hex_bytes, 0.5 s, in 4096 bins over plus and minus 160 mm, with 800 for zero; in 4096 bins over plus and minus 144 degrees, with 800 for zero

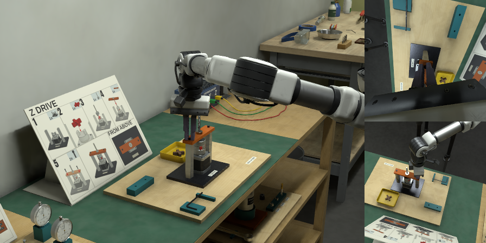R 24 600 1485, -1 100 1, -99 -1 15, 7. Base. Camera 761, 0 35 94, 100 0 0

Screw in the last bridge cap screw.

8007FC8008037FD9BFFFF800800800
